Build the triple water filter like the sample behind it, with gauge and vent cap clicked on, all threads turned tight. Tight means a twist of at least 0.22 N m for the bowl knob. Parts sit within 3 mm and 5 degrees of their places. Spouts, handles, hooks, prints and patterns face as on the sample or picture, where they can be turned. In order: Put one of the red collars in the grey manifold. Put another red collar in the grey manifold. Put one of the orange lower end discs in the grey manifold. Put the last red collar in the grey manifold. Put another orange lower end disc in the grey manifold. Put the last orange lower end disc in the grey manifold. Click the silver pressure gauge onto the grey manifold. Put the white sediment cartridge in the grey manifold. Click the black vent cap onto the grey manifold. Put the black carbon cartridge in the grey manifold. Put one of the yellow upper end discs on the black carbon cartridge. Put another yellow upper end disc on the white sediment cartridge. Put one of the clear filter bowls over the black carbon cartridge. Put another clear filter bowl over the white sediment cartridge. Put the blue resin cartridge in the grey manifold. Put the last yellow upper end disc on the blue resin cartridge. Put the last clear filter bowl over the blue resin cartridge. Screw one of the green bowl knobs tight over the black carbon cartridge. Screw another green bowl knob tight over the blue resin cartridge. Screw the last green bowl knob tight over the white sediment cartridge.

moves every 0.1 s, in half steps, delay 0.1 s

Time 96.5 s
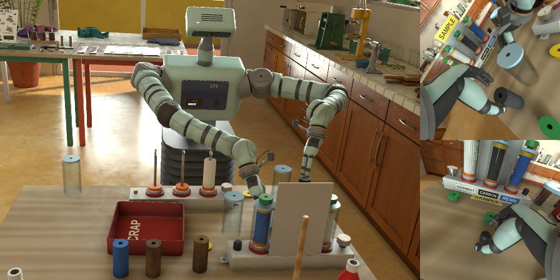C522 R556673546549587492484500401027t513511604i513566605m505536562e473620608 L589651577500600500529500596052t513493605i520429605m506428605e630609665

R497510503i500495500m500500501
R497508503t500503500i500497500m500500501
R497504503i500496500
Rt500504500i500496500
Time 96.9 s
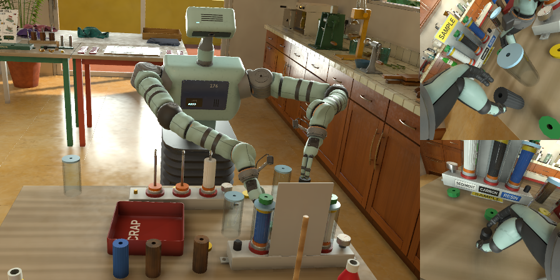C522 R556675546549587492484500401019t513517604i513560605m505536563e473621609 L589651577500600500529500596052t513493605i520429605m506428605e630609665

Rt500504500i500496500
Rt500504500i500496500
Rt500504500i500496500
Rt500504500i500496500
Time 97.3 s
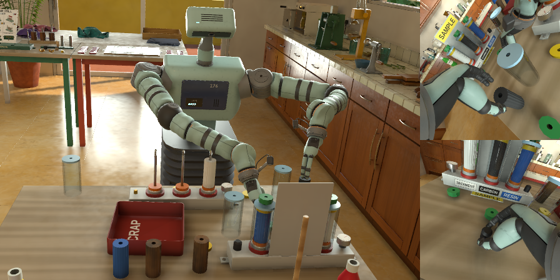C522 R556675546549587492484500401012t513521604i513556605m505536563e474621609 L589651577500600500529500596052t513493605i520429605m506428605e630609665

Rt500504500i500496500
Rt500504500i500496500
Rt500506498i501493498m500500499
R497492501t501515495i502485494m500500497
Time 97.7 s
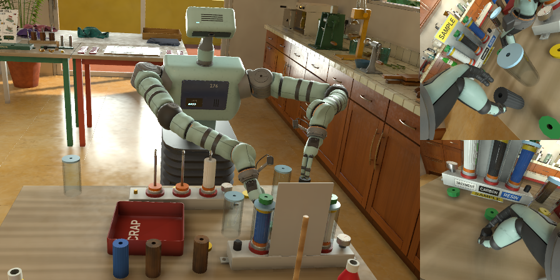C522 R556675546549587492484500401009t513523605i513553606m505536562e473621609 L589651577500600500529500596052t513493605i520429605m506428605e630609665

R496472494t502523491i504478490
R492450486m500500497
R485428471t502523492i504479491m500500497
R478416457
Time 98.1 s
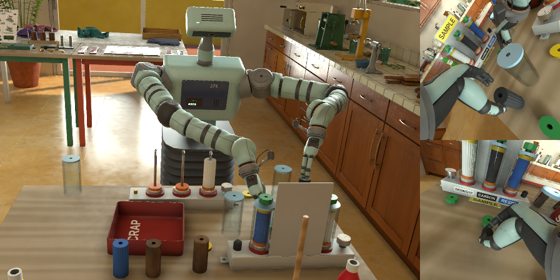C522 R554666542549587492484500401007t513524604i513552605m505537559e473616608 L589651576500600500529500596052t513493605i520429605m506428605e630609665

R466412453t501516495i503485494m500500497
R457416456t500509498i501491498e486458491
R442422461m500500497e469460486
R430428465e455468483
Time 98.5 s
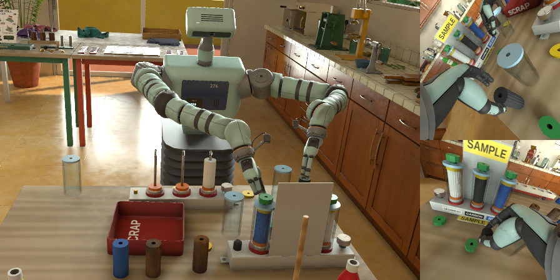C522 R545648531549587492484500401008t513524604i513552605m505537556e468607605 L589651576500600500529500596052t513493605i520429605m506428605e630609665

R416440473m500500498
R408454483
R401466491t501512497i502489496m500501498
R396476497t501514496i502487495
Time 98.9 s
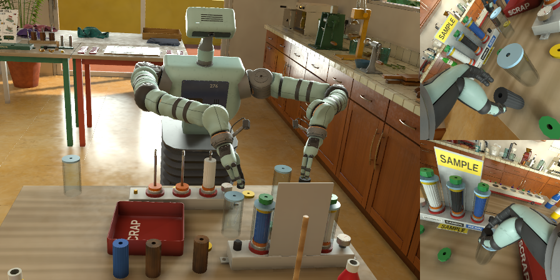C522 R526638526549587492484500401008t513524604i513552605m505537554e450602601 L589651576500600500529500596052t513493605i520429605m506428605e630609665

R395486506t501516495i503485494e404494500
R395494512t502519493i503483493e405494507
R396502516t502521492i503481492
R396508521t503523491i504479490
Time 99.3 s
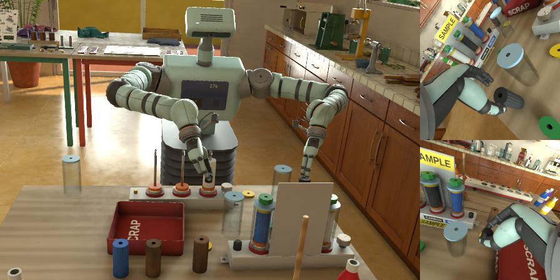C522 R503636527549587491484499401007t513524604i513551605m505538552e427601602 L589651576500600500529500596052t513493605i520429605m506428605e630609665

R398516526
R401520529t502522492
R403524532i504479491
R405528537
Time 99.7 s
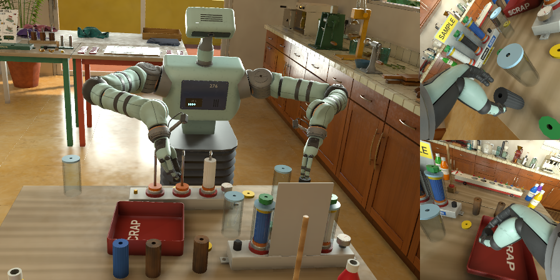C522 R481641533549587491484499401007t513524604i513551605m505538552e406603610 L589651576500600500529500596052t513493605i520429605m506428605e630609665

R409532543 L499496502
R412536546e434500550
R418540553
R427542558
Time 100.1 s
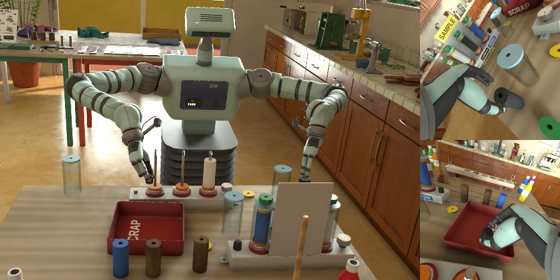C522 R461649543549586491484499401007t512525604i514551605m505538552e390603622 L589651576500600500529500596052t513493605i520429605m506428605e630609665

R443542566
R460542566
R480536548
R495530524t503519493i503482492
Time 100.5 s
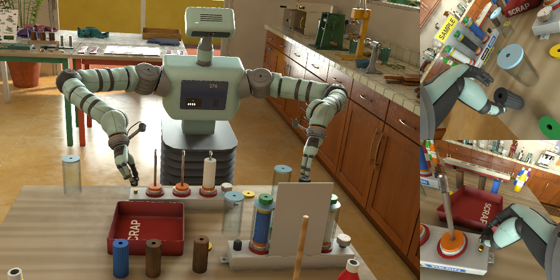C522 R452658555549587491484499401007t512525604i514551605m505538552e381603632 L589651577500600500529500596052t513493605i520429605m506428605e630609665

R501518509t502512496i501489496
Rt502509497i500491497
hold
Ri501491497
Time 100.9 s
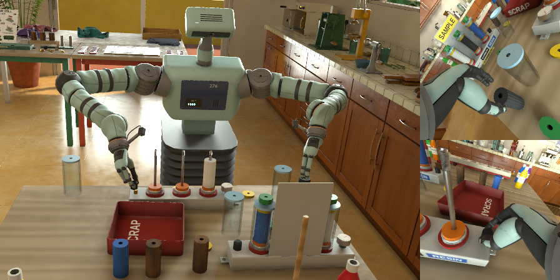C522 R452661556549587492484500401008t513524604i513552605m505538552e381604632 L589651576500600500529500596052t513493605i520429605m506428605e630609665

hold
hold
R502498501
R504498501
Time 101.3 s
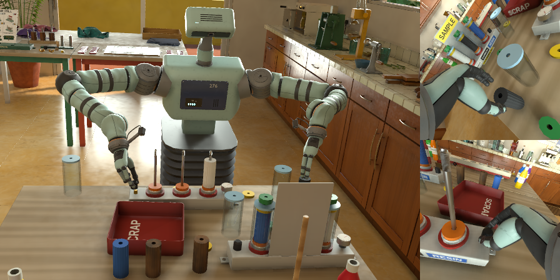C522 R452661556549587492484500401008t513524604i513552605m505538552e381605632 L589651576500600500529500596052t513493605i520429605m506428605e630609665

hold
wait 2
R501498503
R504500501
R506502502
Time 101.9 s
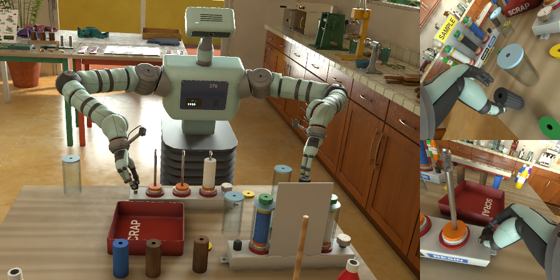C522 R452661556549587492484500401008t513524604i513552605m505538552e381605632 L589651576500600500529500596052t513493605i520429605m506428605e630609665

R503506503
R501508503
R499506502
R499506502
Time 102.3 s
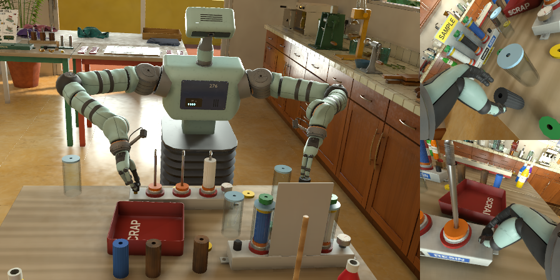C522 R453663556549587492484500401008t513524604i513552605m505538552e381606631 L589651576500600500529500596052t513493605i520429605m506428605e630609665

R499508502
R499508502
R499506502
R499504502
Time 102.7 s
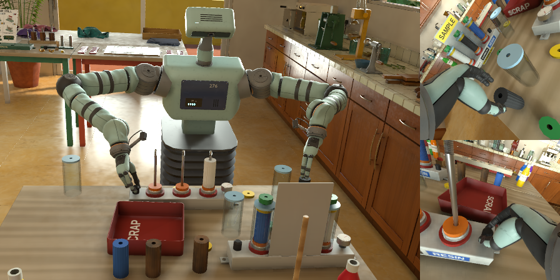C522 R453665556549587492484500401008t513524604i513552605m505538552e382608631 L589651576500600500529500596052t513493605i520429605m506428605e630609665

Rt501512497i502488496
Rt501514496i503486495
Rt501517495i503483494
Rt501519494i503482493
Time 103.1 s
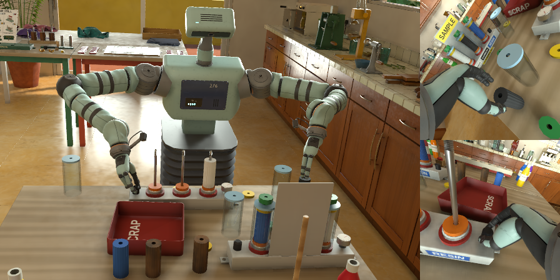C522 R453666556549587492484500401008t514524604i514552605m505538552e382608631 L589651577500600500529500596052t513493605i520429605m506428605e630609664

R501504503t502528488i504473486
R501508503t503531485i506470483
R500510500t503531485i505470483
R497510501
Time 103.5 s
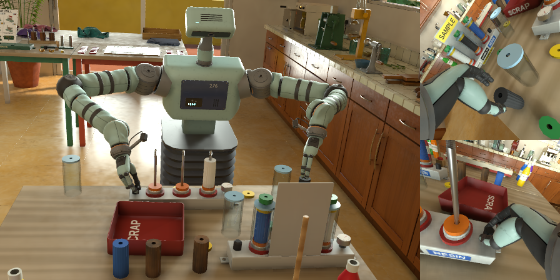C522 R454667556550586492484500401000t516530602i514548603m505538552e382609631 L589651577500600500529500596052t513493605i520429605m506428605e630609665

R492508504t500525487
R488510504t499521489
R490512505i505477486
R490512505
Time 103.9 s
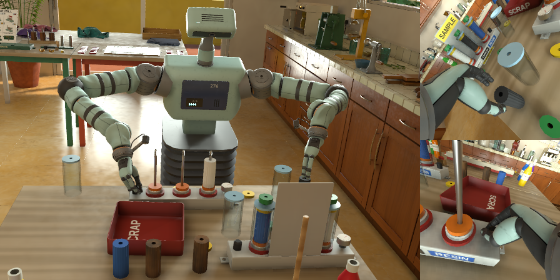C522 R455668556550586492485499401000t519537600i515543602m505538552e383610630 L590651577500600500529500596052t513493605i520429605m506428605e630609665

R490514503t498520489
Rt498521489i505477486
R488510504i505477486
R487502506t498522488
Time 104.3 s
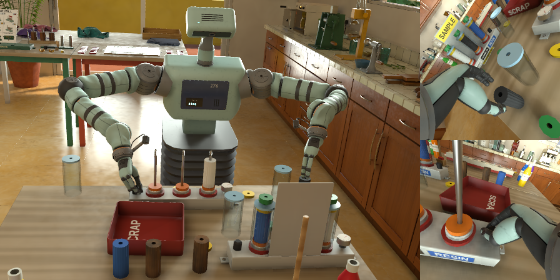C522 R455668556549586491484499401000t520537600i515542602m505538552e383610630 L590651577500600500529500596052t513493605i520429605m506428605e630609664

R485494505i505476485
R483490504
R483490504i505474484
Rt497521488
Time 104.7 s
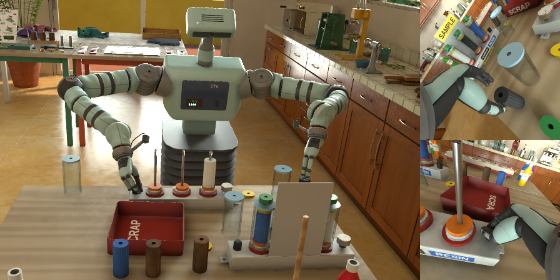C522 R455667556549587492485500401000t521540600i515541603m505538552e382609631 L590651576500600500529500596052t513493605i520429605m506428605e630609665

hold
R485496505i506475483
Rt496520489i506474483
R497498503
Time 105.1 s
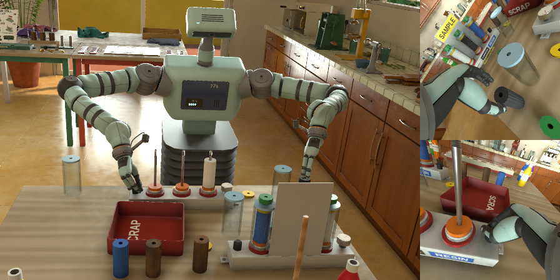C522 R455667556550587492485500401000t522543599i515541603m505538552e382609631 L590651576500600500529500596052t513493605i520429605m506428605e630609665

R496498505500500500500
R493496506
Rt494514491
hold
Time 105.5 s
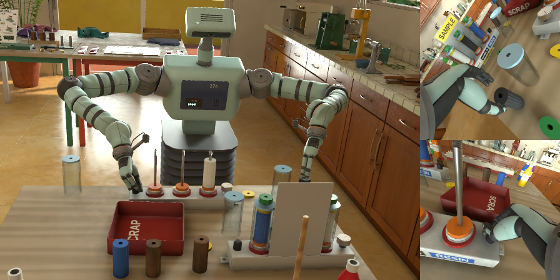C522 R455667555549587492485500401000t523548598i515536601m505538552e383609630 L589651576500600500529500596052t513493605i520429605m506428605e630609665

R499496504
hold
Rt495513492i504480484
hold
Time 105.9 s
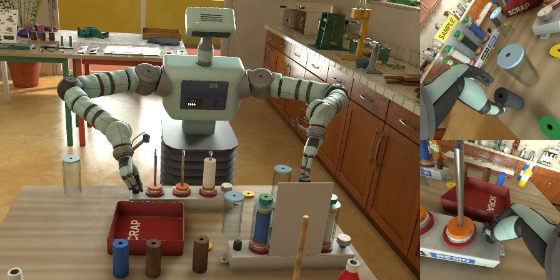C522 R456667555549587492485500401000t523548597i516535601m505538552e383609630 L589651576500600500529500596052t513493605i520429605m506428605e630609665

Rt495512493i504481484
R499496502t495512493i503483485
Rt495511494
Ri502485487
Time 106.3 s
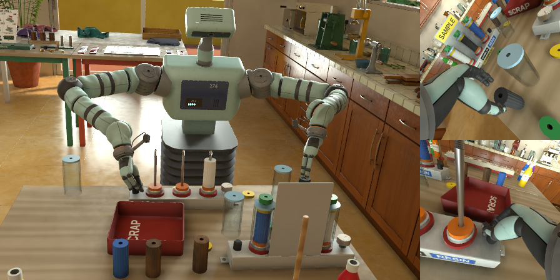C522 R456667555549587492485500401000t524548597i516533598m505538552e383609630 L589651576500600500529500596052t513493605i520429605m506428605e630609665

Rt496511494i501485488
Rt498510494i500485489
Rt496501500i497496497m500500503
Rt493482507i494516505m500499505
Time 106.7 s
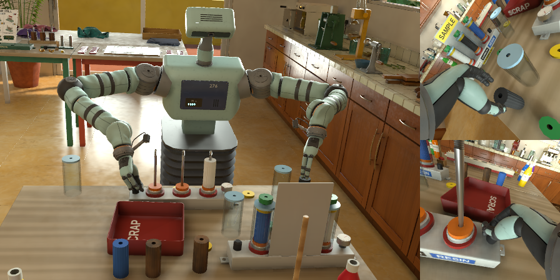C522 R456667555549587492484500401000t527547597i517534599m505538553e383609630 L589651576500600500529500596052t513493605i520429605m506428605e630609665

Rt491468508i492529506m500498507
Rt490470506i490530505m500499507
Rt493477503i493520502m500500505
Rt496490500
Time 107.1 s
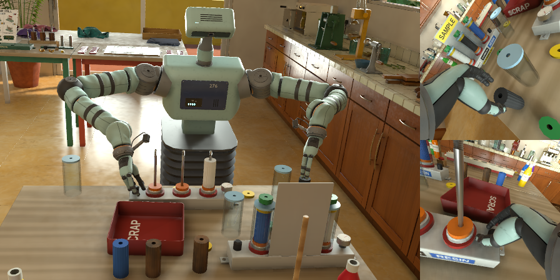C522 R456666555549587492484500401020t518517605i511563605m505536560e383609630 L589651576500600500529500596052t513493605i520429605m506428605e630609665

Rt497497500
Rt497499500i499500500m500501502
Rt498500500
Ri500499500
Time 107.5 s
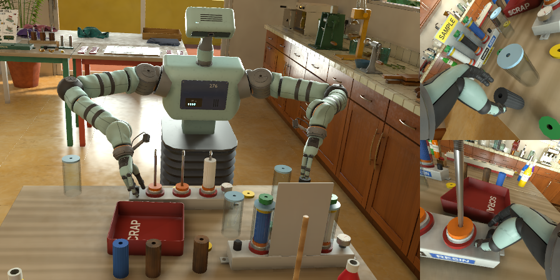C522 R456666555549587492484500401024t515514605i511565605m506537562e383609630 L589651576500600500529500596052t513493605i520429605m506428605e630609665

Rt499501500m499500502
hold
hold
Rt499500499
hold
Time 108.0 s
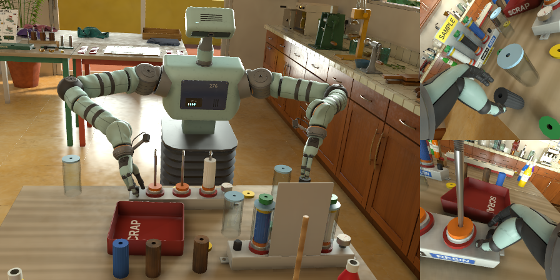C522 R456666555549587492484500401023t514515605i512564605m505536562e383609630 L589651577500600500529500596052t513493605i520429605m506428605e630609665

R497496503t499500500
R487484506
R479470509t499503500i500497500m500500501
R486464510t499505500i500496500m501500500
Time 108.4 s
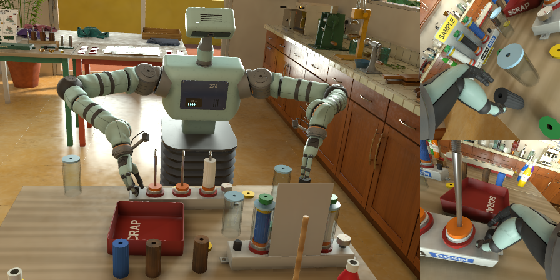C522 R454664556549587492484500401023t513515605i512564605m505536563e381606632 L589651576500600500529500596052t513493605i520429605m506428605e630609665

R493468506i500496500
R499480504t500505500i500496500m500500499
Rt500504500i500496500
R500498500t500504500i500496500
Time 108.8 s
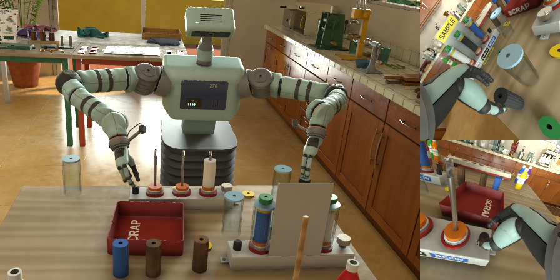C522 R452659557549587492484500401015t513520605i512560605m505536563e381604633 L589651577500600500529500596052t513493605i520429605m506428605e630609665

Rt500504500i500496500
Rt500504500i500496500
Rt500504500i500496500
Rt500505500i500496500
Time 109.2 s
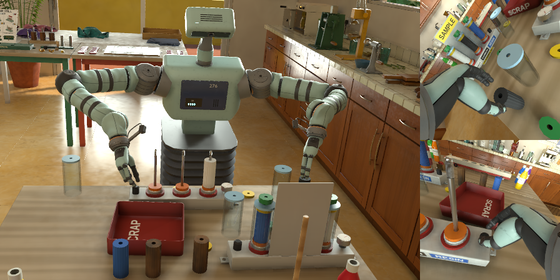C522 R452659557550587492485500401009t513525605i512556605m505536562e381604633 L589651576500600500529500596052t513493605i520429605m506428605e630609665

Rt500505500i500496500
Rt500505500i500496500
Rt500505500i500496500
R499504502t500505500i500496500
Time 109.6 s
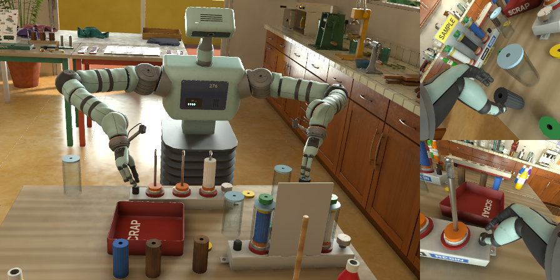C522 R452659557549587492484500401001t513530605i513552605m505536562e381604633 L589651576500600500529500596052t513493605i520429605m506428605e630609665

R499510502t500505500i500495500
R501510503t500505500i500495500
R501506503i500495500
R501510503t500508497i501493497
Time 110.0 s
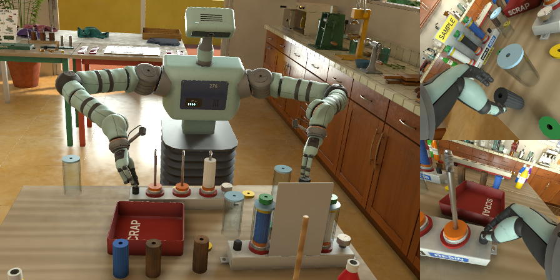C522 R452661557550586492484500401000t513534605i513548606m505536562e381605633 L589651577500600500529500596052t513493605i520429605m506428605e630609665

R502514501m500500499
R502516501m500500498
R502518501
R502520501
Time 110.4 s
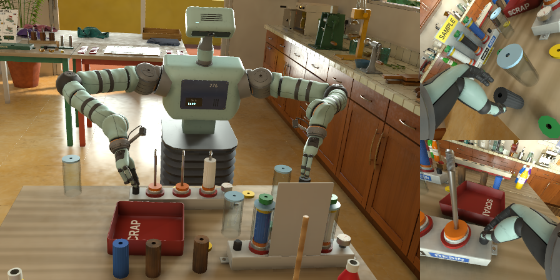C522 R453661557550586491484499401000t514534605i513548605m505536561e381606632 L589651577500600500529500596052t513493605i520429605m506428605e630609664

R501520503
hold
hold
R496504505t497509497i502491497m500500499
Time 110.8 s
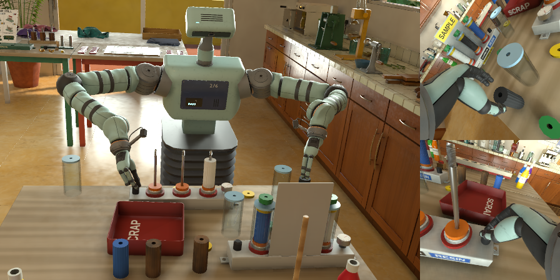C522 R453662556550586492484499401000t517535605i513548605m505536560e381607632 L589651577500600500529500596052t513493605i520429605m506428605e630609664

R494496504i502489497m500500498
R494488504t497510496i502488496
R492482504t497512495i501487495
R494486504t497511495
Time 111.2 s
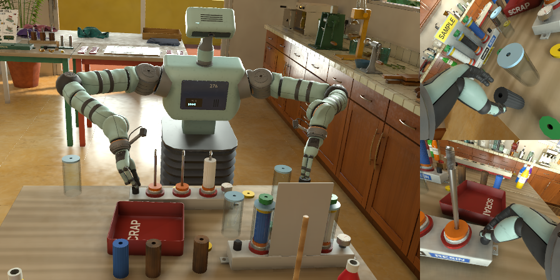C522 R453661556550586492485500401000t516537604i514546605m505536559e381605633 L589651576500600500529500596052t513493605i520429605m506428605e630609665

Rm500501499
Rt499511496i502489496
Rt499512495i502488495
Ri503487494
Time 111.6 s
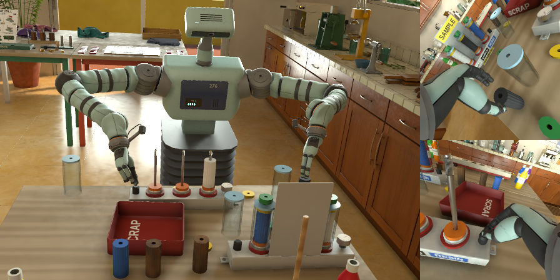C522 R452660557549587492484500401000t515538603i514545605m505537558e381605633 L589651577500600500529500596052t513493605i520429605m506428605e630609665

Rt500514494i503485494m500500499
Rt500515493i503484493
R501500503t500514494i499485493m500500498
R504504501t499505497i499493497m500500498
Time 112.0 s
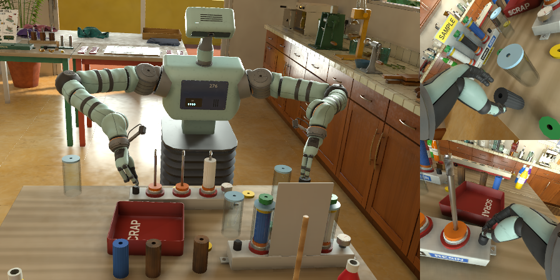C522 R452660557549587492484500401000t514539603i514545605m505537557e381605633 L589651576500600500529500596052t513493605i520429605m506428605e630609665

R504508501t498499499i500499499m500500498
R502508501i498499499
R501510503t499502499i500496499m500500501
R501514503t499507497i501491497
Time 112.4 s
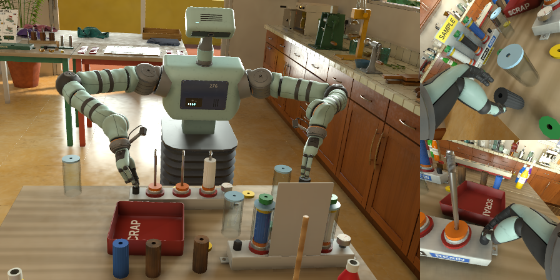C522 R453661557550586492484500401000t514537603i514547605m505537555e381606632 L589651577500600500529500596052t513493605i520429605m506428605e630609665

R502518501t499503499i501495498m500500503
R502520501i500494498
R501520503t497503500i500493498m500500502
R499520502t496503500i500491497
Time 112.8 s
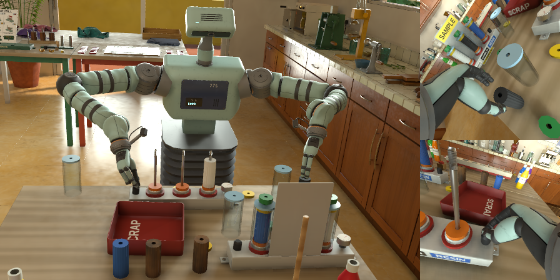C522 R453662556550586492484499401000t518540602i514548606m505537558e381607632 L589651577500600500529500596052t513493605i520429605m506428605e630609664

Rt496504499i501491497
Rt496507498i501491497
R493506506t497508497i502490496
R493496506t497509497i502489496
